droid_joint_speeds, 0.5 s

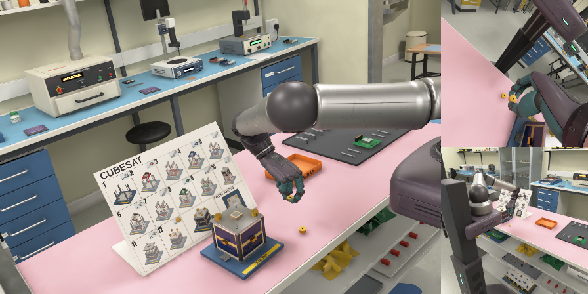R joints -52 82 -64 80 -123 -98 -30, 460 109 965, 0 -1 -100, -99 -16 0, 11, tips 14 34 124, 23 59 125, 6 60 124, -10 43 56, -22 42 51. Torso joints 852. Base. Camera -223 833 1585, 73 -55 -41, -64 -75 -14

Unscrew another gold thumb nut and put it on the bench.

[0.41, 0.05, 0.23, 0.41, 0.85, 0.17, 0.89, 1.00, 0.000, 0.000, 0.000, 0.000, 0.000, 0.000, 0.000, 0.000, 0.000, 0.000, 0.000, 0.000, 0.000, 0.000, 0.000, 0.001, 0.000, 0.000, 0.000]
